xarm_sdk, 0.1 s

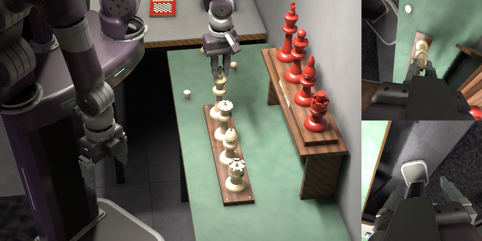R 315 -151 202, 0 0 -100, 0 -100 0, 94. L 282 348 188, 1 0 -100, 62 79 1, 23. Base. Camera 1049 -726 1163, -49 57 -66, 77 64 -2
right.set_servo_cartesian([315.4, -151.5, 201.8, 180.0, 0.1, 0.0])
right.set_gripper_position(850)
left.set_servo_cartesian([281.8, 347.8, 188.4, 179.7, 0.4, 141.7])
left.set_gripper_position(209)
base.move(0.0, 0.0, 0.0)

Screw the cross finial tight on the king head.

right.set_servo_cartesian([315.2, -151.5, 201.8, 180.0, 0.1, 0.0])
left.set_servo_cartesian([281.2, 347.5, 188.4, 179.7, 0.3, 141.6])
left.set_gripper_position(146)
base.move(0.1, 0.0, 0.0)
